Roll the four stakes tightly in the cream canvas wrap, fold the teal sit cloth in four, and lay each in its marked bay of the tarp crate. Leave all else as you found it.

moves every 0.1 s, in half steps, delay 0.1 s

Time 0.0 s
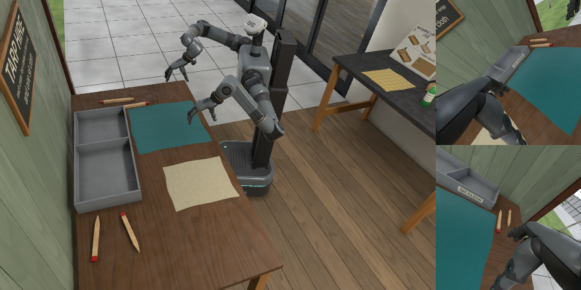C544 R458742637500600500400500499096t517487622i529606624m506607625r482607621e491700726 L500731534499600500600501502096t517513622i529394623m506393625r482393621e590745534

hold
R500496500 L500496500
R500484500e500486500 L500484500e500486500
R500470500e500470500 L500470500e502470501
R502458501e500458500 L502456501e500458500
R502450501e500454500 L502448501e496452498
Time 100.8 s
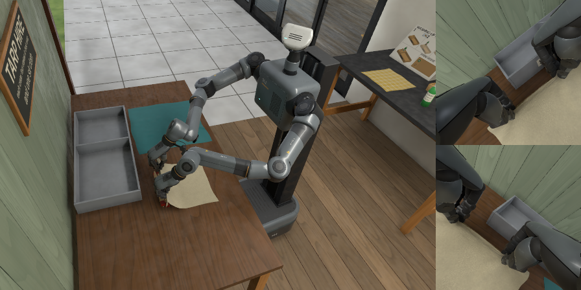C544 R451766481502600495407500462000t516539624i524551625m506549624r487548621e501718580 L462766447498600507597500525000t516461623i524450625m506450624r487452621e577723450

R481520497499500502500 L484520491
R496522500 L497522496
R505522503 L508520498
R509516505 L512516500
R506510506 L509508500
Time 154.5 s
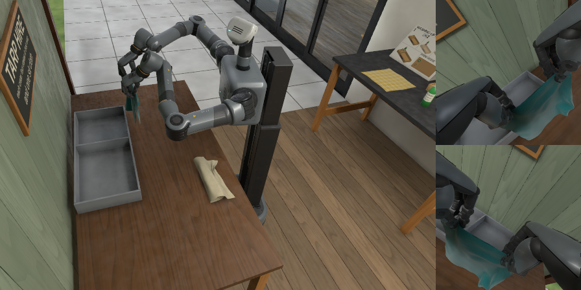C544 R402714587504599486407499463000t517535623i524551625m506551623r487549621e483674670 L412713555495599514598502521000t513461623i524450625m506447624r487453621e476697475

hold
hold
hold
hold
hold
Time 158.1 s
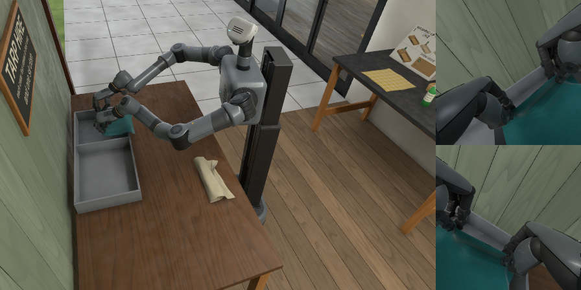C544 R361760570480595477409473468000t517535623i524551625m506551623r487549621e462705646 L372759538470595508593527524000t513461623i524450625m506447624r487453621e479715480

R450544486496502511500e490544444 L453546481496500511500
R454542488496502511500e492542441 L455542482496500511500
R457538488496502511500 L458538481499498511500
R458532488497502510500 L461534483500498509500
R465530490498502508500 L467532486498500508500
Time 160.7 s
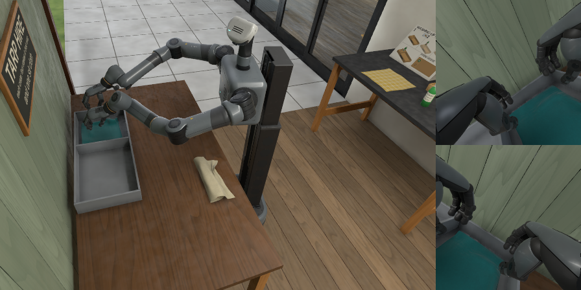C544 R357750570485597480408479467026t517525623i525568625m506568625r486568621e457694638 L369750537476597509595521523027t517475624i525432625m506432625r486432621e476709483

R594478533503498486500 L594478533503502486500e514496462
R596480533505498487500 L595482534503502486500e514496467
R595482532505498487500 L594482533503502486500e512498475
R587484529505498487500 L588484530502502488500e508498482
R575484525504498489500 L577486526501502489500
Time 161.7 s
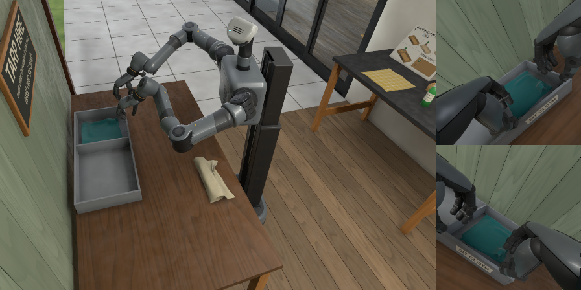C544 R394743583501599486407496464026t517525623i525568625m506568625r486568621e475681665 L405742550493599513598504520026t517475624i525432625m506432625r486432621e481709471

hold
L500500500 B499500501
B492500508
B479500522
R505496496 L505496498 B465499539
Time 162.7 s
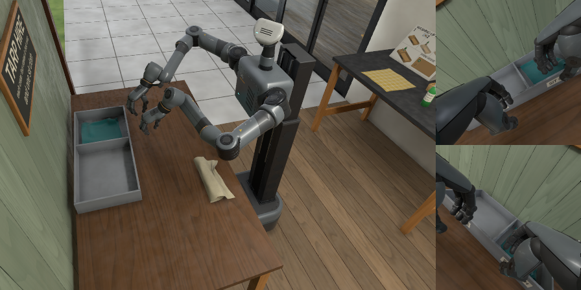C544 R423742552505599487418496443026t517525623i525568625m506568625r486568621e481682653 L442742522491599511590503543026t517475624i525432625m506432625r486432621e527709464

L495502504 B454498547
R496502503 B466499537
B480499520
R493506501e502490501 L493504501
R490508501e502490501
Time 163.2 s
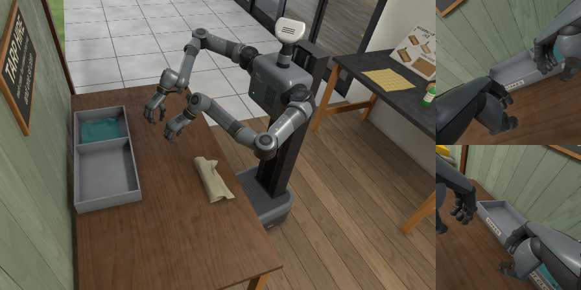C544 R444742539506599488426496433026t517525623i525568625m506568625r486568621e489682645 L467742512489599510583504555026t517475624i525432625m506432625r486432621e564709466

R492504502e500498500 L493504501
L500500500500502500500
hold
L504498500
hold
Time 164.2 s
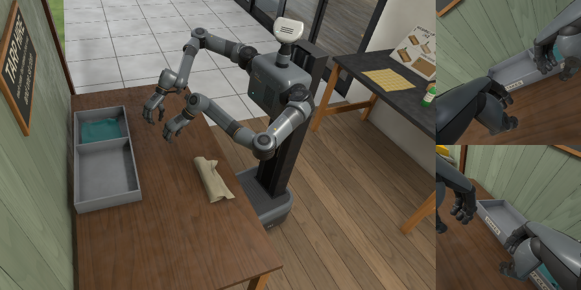C544 R443743539506599487426496433027t517525623i525568625m506568625r485569621e489681645 L466742513490599510584503554027t517475624i525432625m506432625r486432621e564709466

R550510471502508501500t500485500i501515500m500515500r499515500 L544510458498506499500t500515500i501485500m500485500r499487500
R569514458502512501500t500483500i502517500m500517500r499515500 L560512442498510499500t500517500i502483500m500483500r499485500
R587518450504514500500t500482500i502517500m500517500r498517500 L574516429499512497500t500518500i502483500m500483500r498483500
R598518442504514500500t500486500i501513500m500513500r499513500 L585518421497514496500t500515500i501487500m500486500r499485500e606484449
R599518440504514502500 L586518419497514496500m500492500e614476455
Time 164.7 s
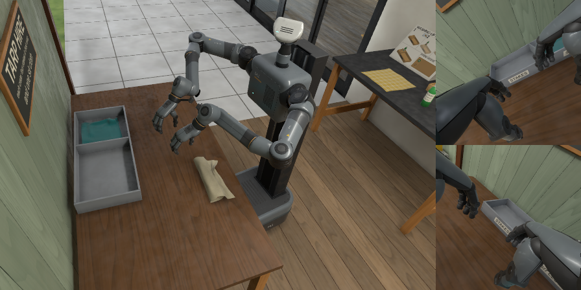C544 R460746529505599489420498441073t516502624i528592625m506592625r483592621e487684640 L481746498492599509588503547073t517498624i528408625m506408625r484409621e580710456

R601520441504516502500e479522422 L586520419497514496500e618468464
R601520441504516500500e483522411 L583520420497514496500i500499500
R601520441504514500500e489524400 L584518418497514496500
R601520441504514502500e497528393 L586520419499514497500
R598520442504516502500e505524391 L581520424499514497500
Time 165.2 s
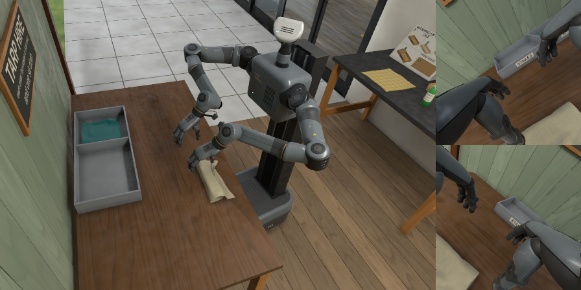C544 R487751513503600492412498453083t516496623i528597625m506597625r483596621e482691618 L504751476495600507594502534084t517504624i528403625m506403625r483403621e612700448

R587522445503512499500e514526396 L567522441497512496500
R568520451503510499500e518520414 L549520461496508498500
R544518462502506501500 L529518481498506499500
R525514475 L514514496
R511508488 L503508504
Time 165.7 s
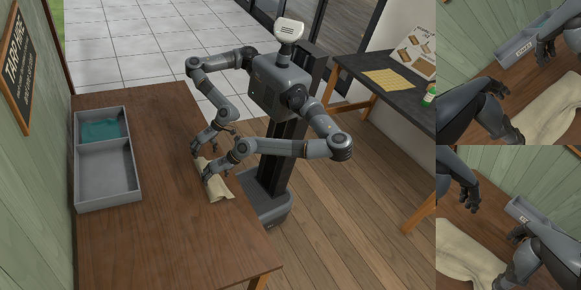C544 R506757500501600494408499461083t516496623i528597625m506597625r483596621e486697594 L518756464497600506597501525084t517504624i528403625m506403625r483403621e630688450

L501502503
hold
hold
hold
hold
R500500500500502500500
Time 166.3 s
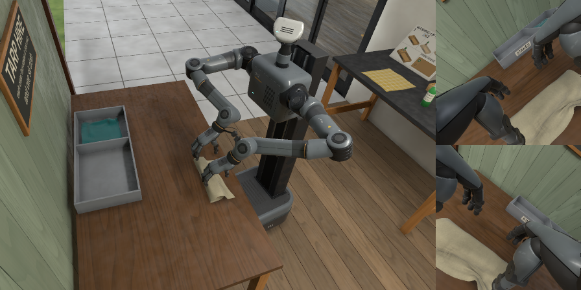C544 R506757500501600494408499461083t516496623i528597625m506597625r483596621e486698592 L518757465497600506597501525084t517504624i528403625m506403625r483403621e630688450

hold
hold
hold
R499512502500498500500 L501514503
R498528504 L502528505500498500500
R497546505500498500500 L501546507
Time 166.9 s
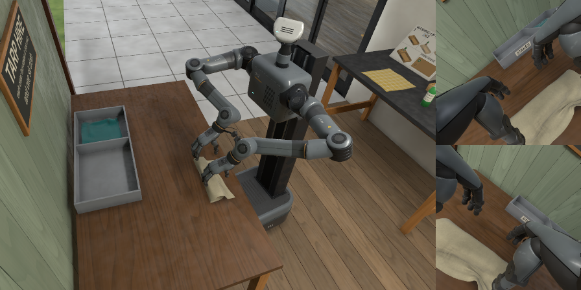C544 R506758500501600494408499461083t516496623i528597625m506597625r483596621e486698591 L518758465497600505597501525084t517504624i528403625m506403625r483403621e630689450

R497556505500496500500 L502558505500496500500
R498554504e503520504 L502556505
R501544503e503514499 L500544504
R501536503 L502536501
R499532502 L502532501
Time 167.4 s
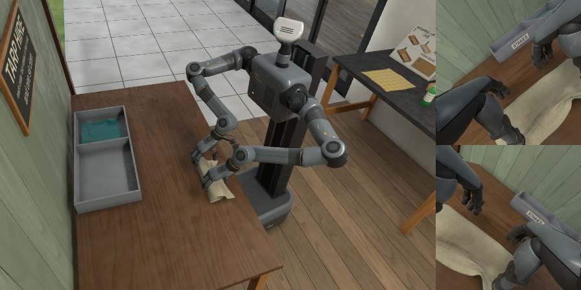C544 R506771501501600494409499460083t516496623i528597625m506597625r483596621e487704592 L518771466497600506596501527084t517504624i528403625m506403625r483403621e628698450

R500528500 L500528500
R500528500 L500528500
R500522500 L500520500
R500514500 L500514500
hold
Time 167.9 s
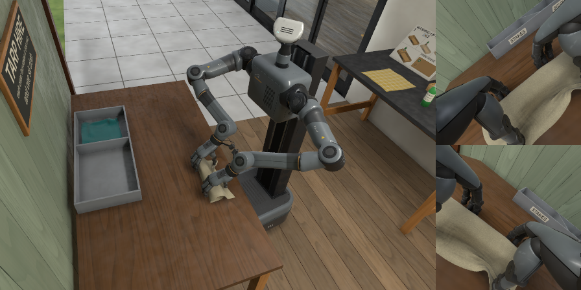C544 R506779501501600494409499460083t516496623i528597625m506597625r483596621e488708592 L518779466497600506596501527084t517504624i528403625m506403625r483403621e627703450

hold
hold
R500500500t500506500i500496500m500495500r500496500 Lt500496500i500504500m500505500r500504500
hold
Rt500505500i500496500m500495500r500496500 Lt500496500i500504500m500505500r500505500
Rt500505500i500496500m500495500r500496500 Lt500497500i500504500m500505500r500505500
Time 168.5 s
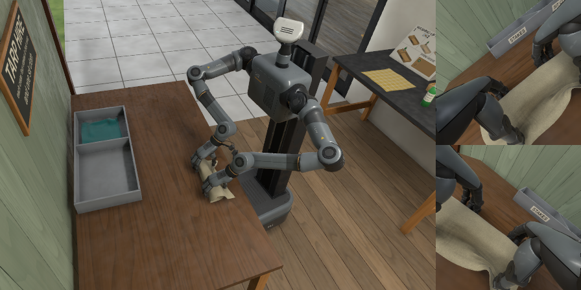C544 R506780501501600494409499460076t516501623i528593625m506593625r483594621e488708592 L518780466497600506596501527078t517501624i528407625m506407625r483406621e627704450

Rt500505500i500496500m500495500r500496500 Lt500497500i500504500m500505500r500505500
Rt500505500i500496500m500495500r500496500 Lt500497500i500504500m500505500r500505500
Rt500505500i500496500m500495500r500496500 Lt500497500i500504500m500505500r500505500
Rt500505500i500496500m500495500r500496500 Lt500497500i500504500m500505500r500505500
Rt500505500i500496500m500495500r500495500 Lt500497500i500504500m500505500r500505500
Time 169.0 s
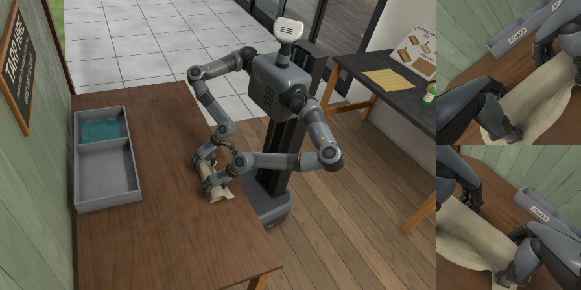C544 R506780501501600494409499460062t517508623i527588625m506586625r484588621e488708592 L518780466497600506596501527067t517496624i527412625m506414625r484414621e627704450

Rt500504500i500496500m500495500r500495500 Lt500497500i500504500m500505500r500505500
Rt500504500i500496500m500495500r500495500 Lt500497500i500504500m500505500r500505500
Rt500504500i500495500m500495500r500495500 Lt500497500i500504500m500505500r500505500
Rt500504500i500495500m500495500r500495500 Lt500497500i500505500m500505500r500505500
Rt500504500i500495500m500495500r500495500 Lt500497500i500505500m500506500r500505500
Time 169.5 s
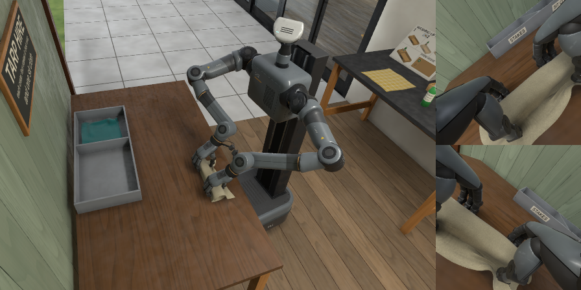C544 R506780501501600494409499460049t517514623i527581625m506578625r484580621e488708592 L518780466497600506596501527056t517492624i527418625m506422625r485422621e627704450

Rt500504500i500495500m500494500r500495500 Lt500496500i500505500m500506500r500505500
Ri500495500m500494500r500495500 Lt500496500i499505500m500506500r500505500
Rt500504500i499494500m500494500r500494500 Lt500496500i499505500m500506500r500505500
Rt500504500i499494500m500494500r500495500 Lt500495500i499506500m500506500r500505500
Rt500504500i499494500m500494500r500494500 Lt499495500i499506500m500506500r500505500
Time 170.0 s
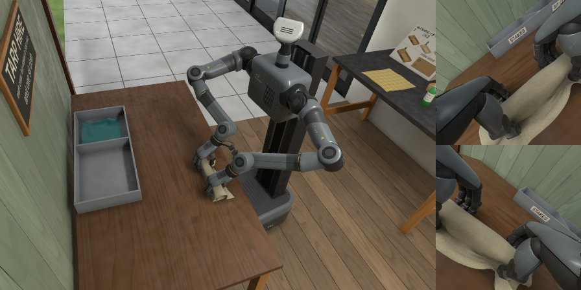C544 R506780501501600494409499460036t517519624i526573625m506570625r485572621e488708592 L518780466497600506596501527043t517487624i526426625m506430625r485429621e627704450

Rt500504500i499494500m500494500r500494500 Lt499494500i499506500m500507500r500505500
Rt500501500i499493499m500493499r501494500 Lt500493499i499506499m500507499r500505500
Ri499492499m500492499r501494500 Li499507500m500508499r500505500
Ri499492499m500497499r501494500 Lt500497500i499507500m500503499r500506500
Ri499493499r501494500 Lt500497500i499507500r501506500
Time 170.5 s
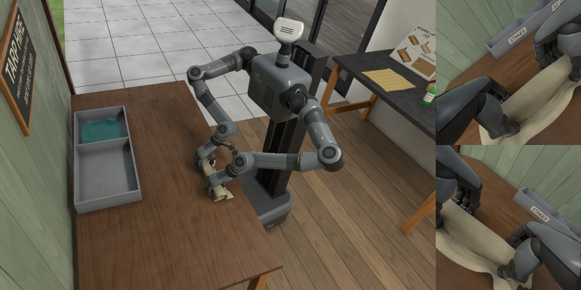C544 R506780501501600494409499460033t516517624i525568625m506564626r486563621e488708592 L518780466497600506596501527035t517485624i525432625m506436626r486437621e627704450

Rt501508499i500496499m500497499 Li500505499m500504499r501507499
Rt501515498i499493498m500495498 Lt501488499i499507498m500505498
Rt502521497i499489497m500493498 Lt501482498i499510497m500506498
Rt502521496m500492497 Lt501477496i499512496m500507497
Rt502521496i499488497
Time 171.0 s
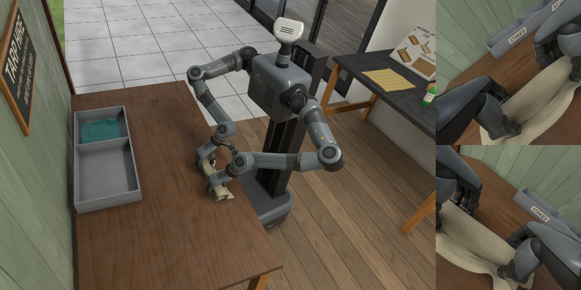C544 R506780501501600494409499460032t516517624i525566625m506564625r487557621e488708592 L518780466497600506596501527034t517488624i525436625m506438625r486441622e627704450

Rm500491497r500499500 Lt501477496
Rt502521496 Lr500504499
hold
hold
hold
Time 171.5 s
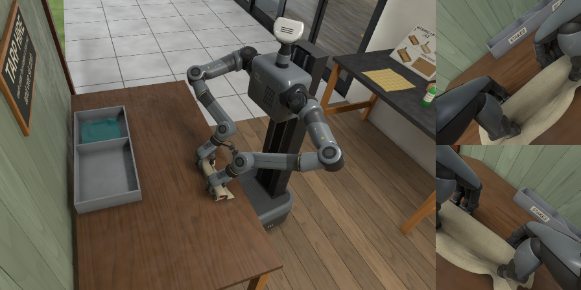C544 R506780501501600494408499460030t516518624i525566625m506564625r487556621e488708592 L518780466497600506596501527035t516488624i525436625m506437625r486442622e627704450

Rr500499500 Lr500504498
hold
Ri499487497
Lr500503499
Rt502520496
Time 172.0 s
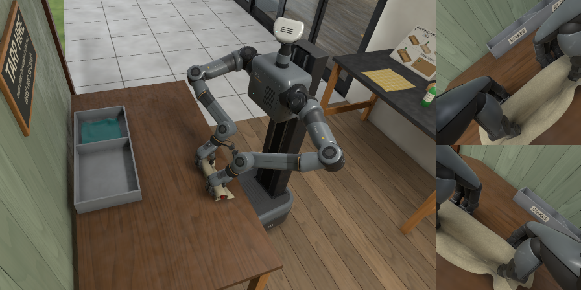C544 R506780501501600494408499460028t516519624i525566626m506562625r487556621e488708592 L518780466497600505596501527035t516488624i525436625m506437625r486442621e628704450

Rt502520496i499487496m500493498r500499500
R500496500i499486496m500493498r500498500 L499496502
R500488500t502514497i499488496m500496499 L499490502
R500474500t501514497i499487497m500497500r500498499 L500478500
R500460500t501515497i499487497m500498500e494478503 L501466498t501480498i499509498m500506498
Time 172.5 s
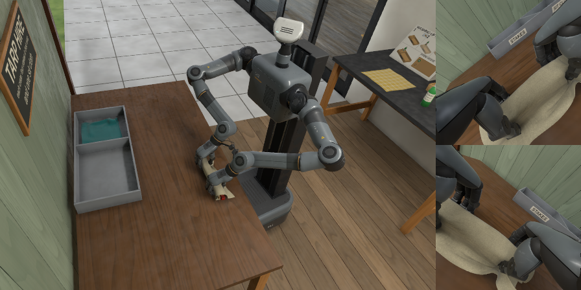C544 R506779501501600494408499460016t517527623i525564625m506554623r487554621e488708592 L518778466497600505596502527033t517487624i525437625m506439625r486442622e628703450

R495444502t502516496m500498499e491464504 L496446500
R491430504t502516496i499486496m500497499r500498500 L492428502t501485498i499509498m500504499
R481420505501498498500t502516496 L485418506500498500500t501483497i499510497m500505499r500502499
R471416507501496498500 L476414507500496500500t501481497i499512497m500506499
R456422510501494498500t502517496i499486496r500499500e486452533 L462422511498494499500t501481496
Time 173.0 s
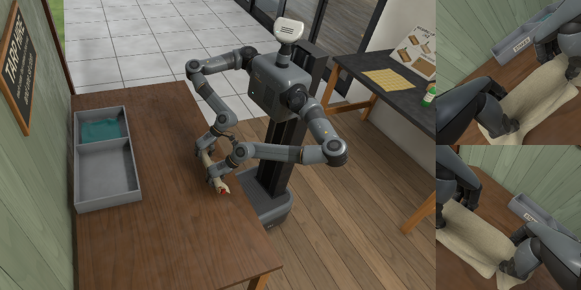C544 R504763501501600494409499459014t516527623i525563626m506552623r487551621e486700594 L517763467497600506596501528024t517481624i525438625m506442624r487445621e628695449

R439434512500492500500m500499500e487454545 L447434517498494499500t501481496i499512497m500506498e448502490
R421454516500490500500i499485496m500499500r500499500e487466552 L431454521500492500500t501480496i499513496m500506498
R404472520501488498500m500498500e490480559 L419472526500490500500t501480496i499514496m500506498
R400484520501486498500r500499500e491484557 L417484527500488500500
R408494518500488500500t502517495i499484495r500499500e495488545 L422492525500490500500
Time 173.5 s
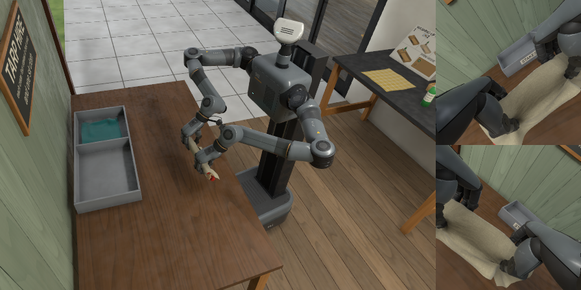C544 R486748505502600494412499452012t516528623i525563626m506550623r487550621e482690607 L501748472497600506593501536022t517480624i525439625m506444625r487445620e612698447

R428500515500492500500r500499500 L439500519500492500500t501480496i499513496
R451500510500494500500 L459498512499494502500m500506498
R474498506r500499500 L478498506i499514496
hold
Rm500499500 Lt501479495
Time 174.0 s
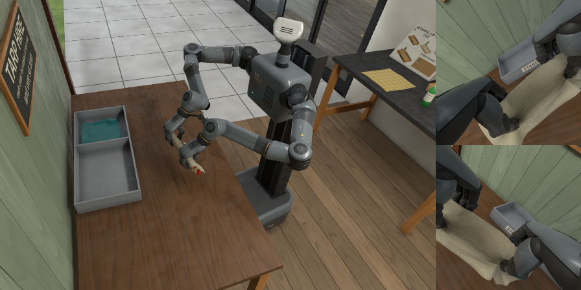C544 R468747508502600495416499446010t516529623i525563626m506549623r487549621e482689615 L486747476497600505591500543020t518479624i525439626m506445625r487445620e595703450

R502500501 Li499514495m500506497
hold
hold
hold
Li499513496
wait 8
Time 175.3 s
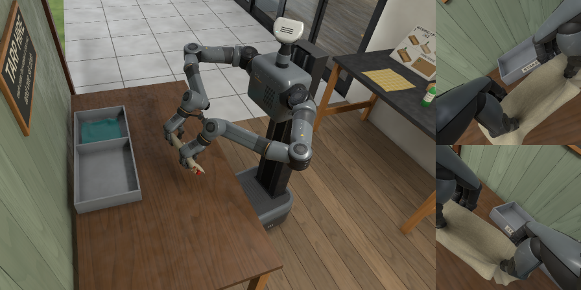C544 R468747508502600494416499446010t516529623i525563626m506549623r487548621e482689615 L486747476496600505591501543019t517479624i525441626m506446625r487445620e595703450

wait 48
B506500497
B517500491
B531500486
B543500485
B552500483
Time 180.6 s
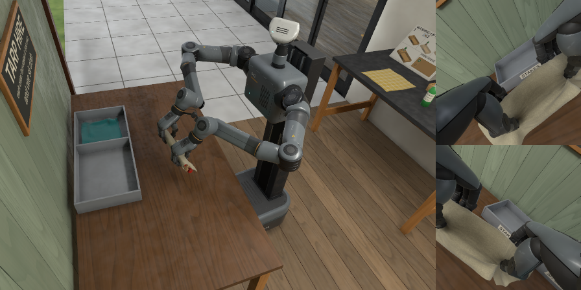C544 R458746511501600494413498450010t516529623i525563626m506549623r487548621e478689616 L474746478496600505592502538019t517479624i525441626m506446625r487445620e584703447

B556500479
L500500500 B555500477
B551500478
L503496504 B543500480
B531501486
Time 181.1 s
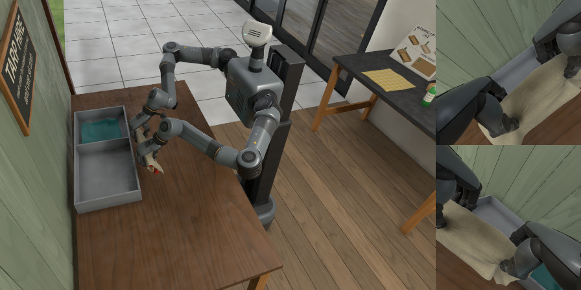C544 R425747511501600494409499458010t516529623i525563626m506549623r487548621e455689614 L438747477497600506595501530019t517479624i525441626m506446625r487445620e546704436

B517501493
hold
hold
hold
hold
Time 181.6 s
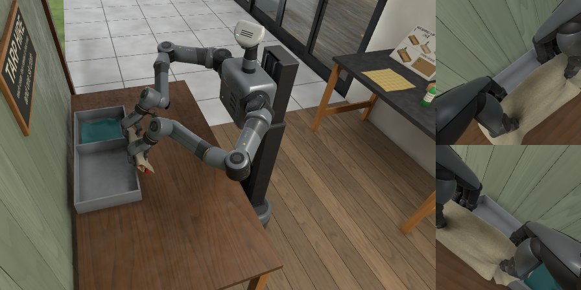C544 R419747511501600494409499459010t516529623i525563626m506549623r487548621e449689614 L432746476497600506596501528019t517479624i525441626m506446625r487445620e535703433

hold
hold
L503498499
hold
hold
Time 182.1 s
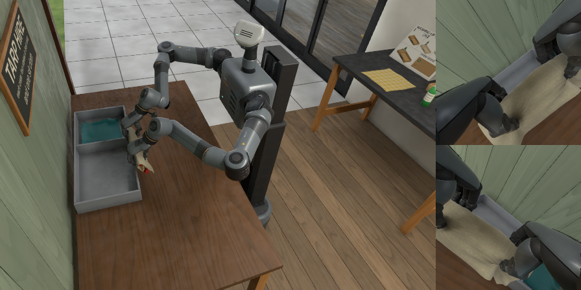C544 R419747511501600494408499460010t516529623i525563626m506549623r487548621e449689614 L431747477497600506596501528019t517479624i525441626m506446625r487445620e535704434

hold
B500500500
hold
L502498501
hold
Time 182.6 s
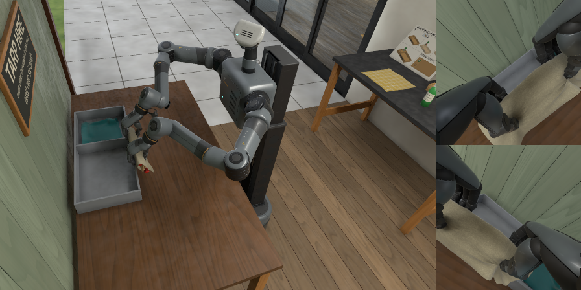C544 R419747511501600494408499460010t516529623i525563626m506549623r487548621e449689614 L431747477497600506596501528019t517479624i525441626m506446625r487445620e535703434

hold
R484500496499500502500 L484500496499500502500
R465500492498500504500 L464500491498500504500
R439504487497500505500 L439504487499502506500
R418504482496502507500 L417504481498502508500
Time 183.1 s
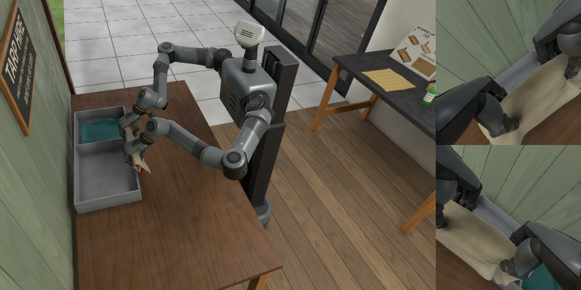C544 R414747510499600493408497460010t515529623i525563626m506549623r487548621e449689613 L426747476496600505596503528019t517479624i525441626m506446625r487445620e532704435

R408504481496502507500e496506466 L407504478497500510500
R404504479495500509500e496506461 L404506479497500510500
R406506480496500511500e498514458 L405506477496500511500e444508540
R410508480495502513500e501520457 L410508478495500513500e447506542
R419516481491502516500e502526463 L419518478494500519500e461512538
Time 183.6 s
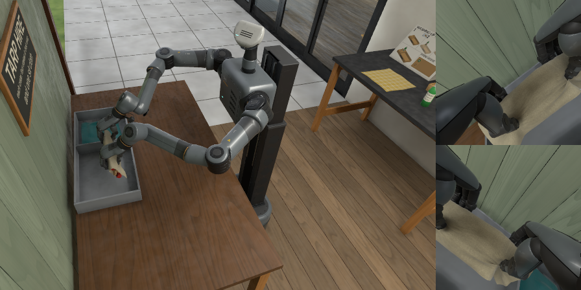C544 R388749504491599490409488461010t515529623i525563626m506549623r487548621e448692604 L400749470488599503595511528019t517479624i525441625m506446625r487445620e518707444

R432530483490502522500 L431530480494500524500
R443538482488502525500 L443538480492500527500
R456546485488502525500 L455544482491498529500
R471548491491500520500 L472546489494498524500
R486548497495500513500 L487546495497500514500
